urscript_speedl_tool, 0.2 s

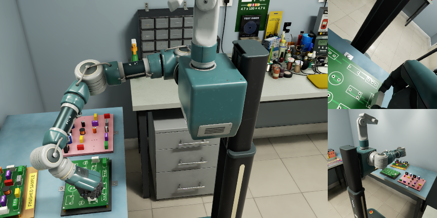R -239 838 722, 0 100 -1, 99 0 14, 11, tips 15 28 124, 15 63 125, 6 45 63, -10 43 56, -22 42 51. Base. Camera 885, 0 56 83, 100 0 0

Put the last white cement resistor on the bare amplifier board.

speedl(in_tool([0.002, 0.000, 0.003, -0.01, 0.02, 0.00]), a=5)
rq_move(255)
set_thumb([0.000, 0.000, 0.000])
set_index([0.000, 0.000, 0.000])
set_middle([0.000, 0.000, 0.000])
set_ring([0.000, 0.000, 0.000])
set_little([0.000, 0.000, 0.000])
set_base([0.000, 0.000, 0.00])
